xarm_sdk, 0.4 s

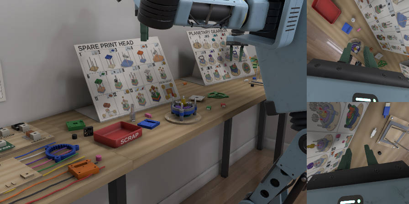R 431 -365 121, 1 0 -100, -86 -51 -1, 36. L 400 370 301, 1 0 -100, 57 -82 1, 33. Base. Camera -386 1211 429, 63 -71 -30, -75 -66 0
right.set_servo_cartesian([431.1, -365.1, 121.0, -179.4, -0.2, -59.3])
right.set_gripper_position(279)
left.set_servo_cartesian([400.4, 369.8, 300.7, 179.6, -0.2, 35.0])
left.set_gripper_position(255)
base.move(0.0, 0.0, 0.0)

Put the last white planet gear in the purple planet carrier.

right.set_servo_cartesian([427.7, -478.7, 123.9, -179.4, -0.2, -59.3])
left.set_servo_cartesian([400.1, 369.2, 301.0, 179.6, -0.2, 35.0])
base.move(-0.1, 0.0, 0.0)
